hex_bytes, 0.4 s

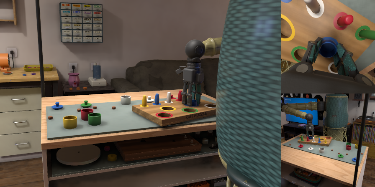R 240 320 1201, 0 100 0, 76 0 65, 47. Camera 380, 1 24 97, 100 -2 0

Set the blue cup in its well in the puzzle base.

8037F880880080080068D
